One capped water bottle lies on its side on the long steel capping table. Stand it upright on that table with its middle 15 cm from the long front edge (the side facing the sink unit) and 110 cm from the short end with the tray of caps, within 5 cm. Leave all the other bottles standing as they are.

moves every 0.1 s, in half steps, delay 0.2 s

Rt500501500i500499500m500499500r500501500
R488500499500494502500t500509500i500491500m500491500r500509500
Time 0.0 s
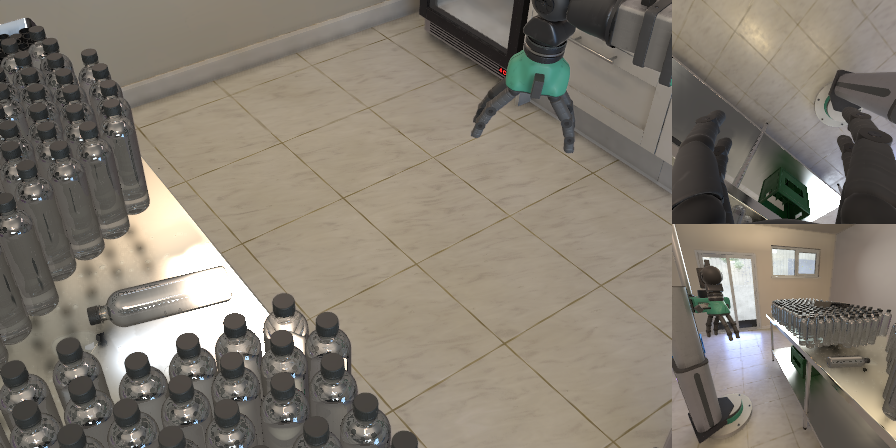C541 R571697529495600508597506478126t518426647i518574647m482574647r482426647e592636507

R468500497501486506500t500512500i500488500m500488500r500512500
R445498492503478510500t500511500i500489500m500489500r500511500
R425496488505468513500t500508499i500490499m500490499r500510499
R405494486506460517500t500506500i500496500m500496500r500504500
R391492482508454519500t500505500i500496500m500496500r500504500
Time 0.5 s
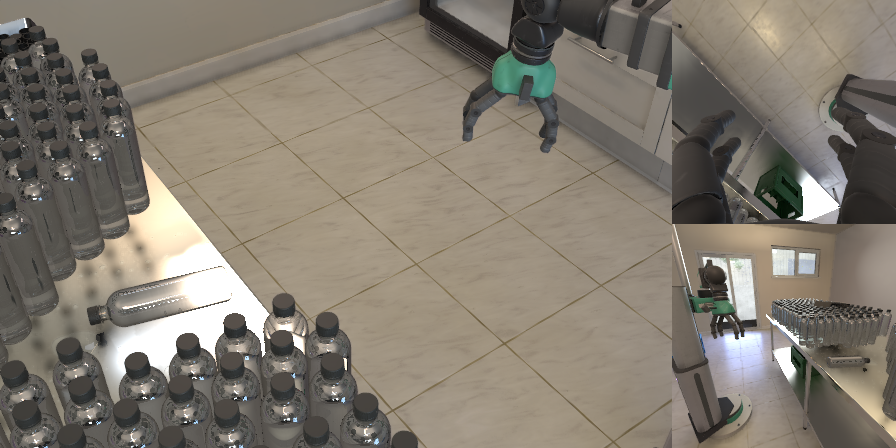C541 R561697528489599508599512492106t518439647i518561647m482561647r482439647e589636507

R386490478508452521500t500498501i500494501m500494501r500506501
R386486474510452521500t500508501i500477500m500477500r500523500
R386484472510454523500t500501500i500499500m500499500r500501500
R387482470510454521500t500513500i500486500m500486500r500514500
R387482470512454521500t500498499i500511499m500511499r500489499
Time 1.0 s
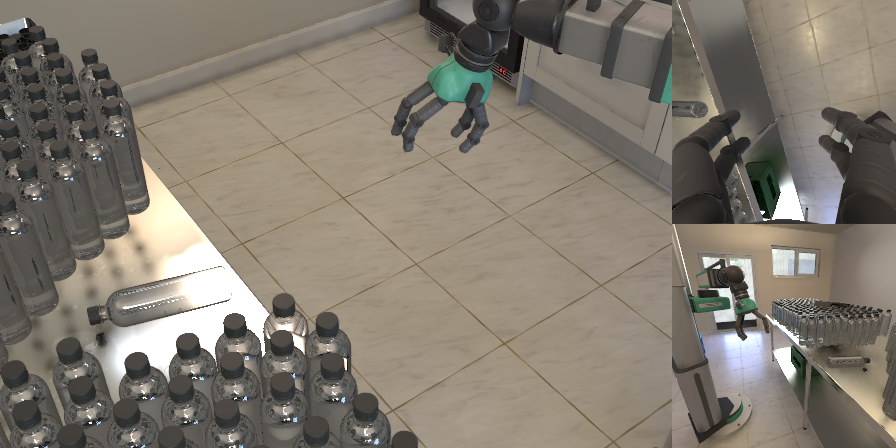C541 R530694521468594506589528536084t518446648i518546648m482546648r482454648e573636504

R387480468514456524500
R389478466514458524500
R391476464516458522500
R391476462518458522500
R392474460518460522500
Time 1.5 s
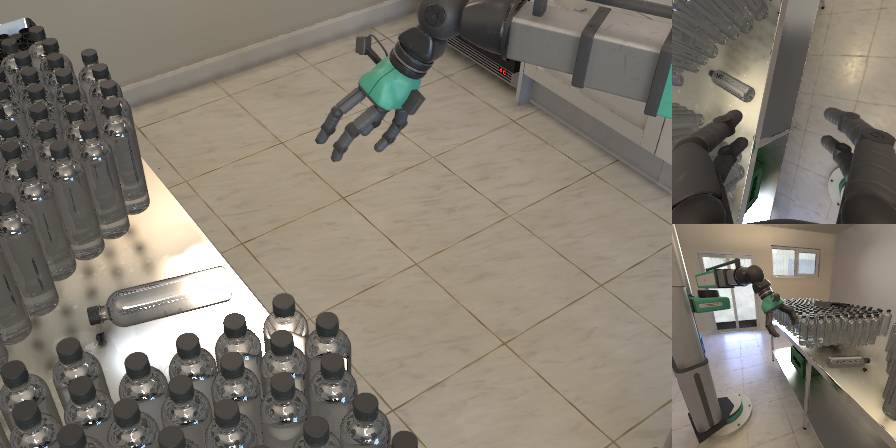C541 R498689511448585499559536572092t518445647i518554647m482554647r482446647e554636500

R392474460518460522500
R392474458518460522500
R394472459520462524500
R394470457520462524500
R394472453520462522500
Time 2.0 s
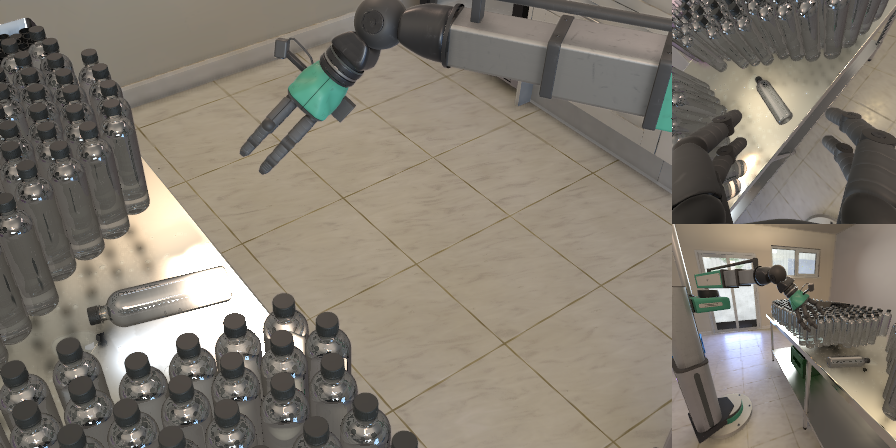C541 R467681499433574490518529594093t518445647i518555647m482555647r482445647e534636496

R394472453522464522500
R400472453522466522500
R412476456520468520500
R427480464516474518500
R447486472513480513500
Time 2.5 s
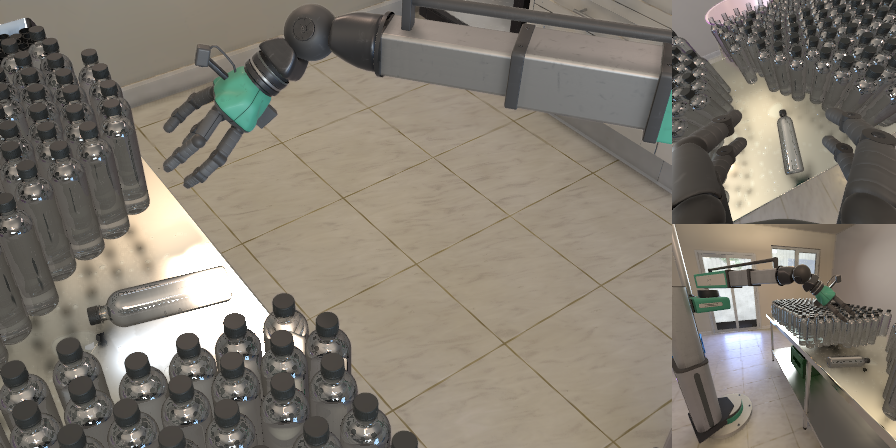C541 R439674486424562479481510598093t518445647i518555647m482555647r482445647e511636491

R470490483507488507500
R489496493
hold
R502498500500500500500
hold
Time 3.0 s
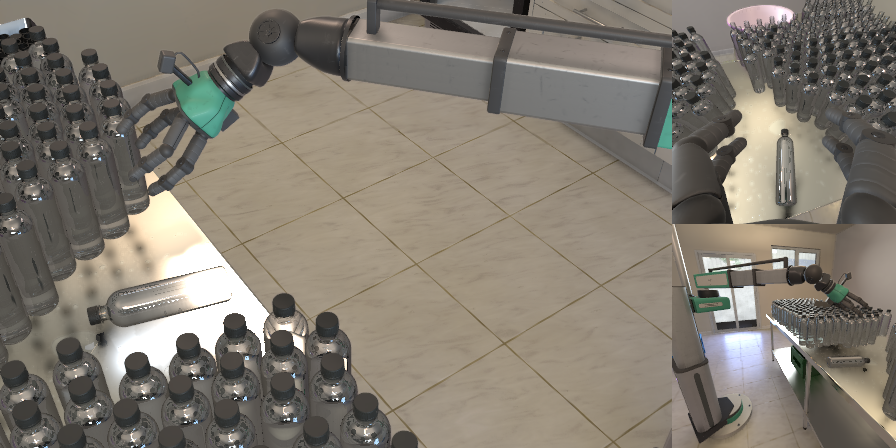C541 R429671480422557474468500595093t518445647i518555647m482555647r482445647e500636489

R500500500
R500504500
R500512500e500512500
R500522500e500524500
R500534500e500534500
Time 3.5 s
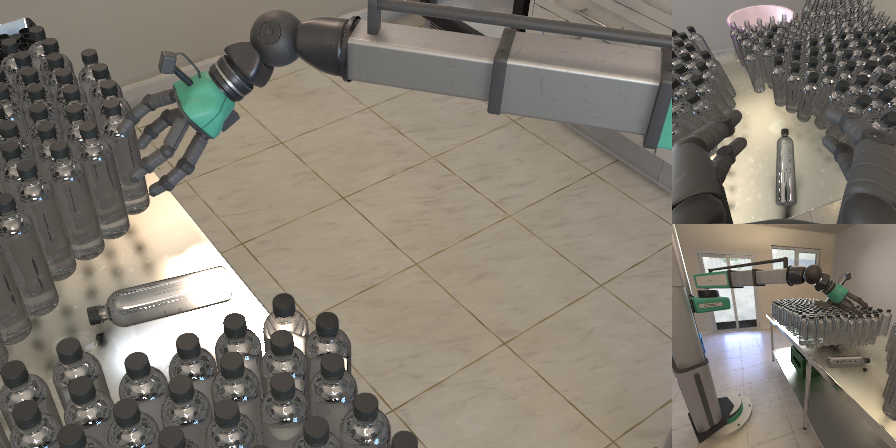C541 R429672480422557474468500595093t518445647i518555647m482555647r482445647e501636489

R500546500e498540500
R500554500e494544499
R500556500e494544499
R500550500e498542500
R500548500e498542500
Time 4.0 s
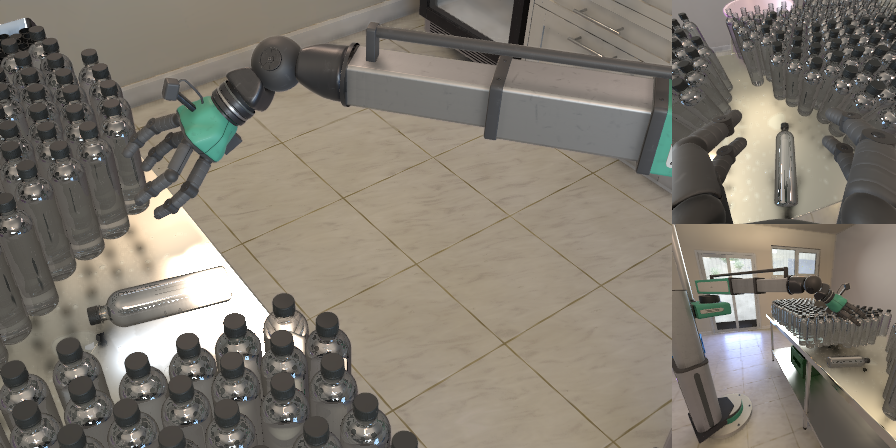C541 R429683480423559474468500595093t518445647i518555647m482555647r482445647e500646489

R500548500e498542500
R500550500e498542500
R500548500e498542500
R500550500e498542500
R500548500e498542500
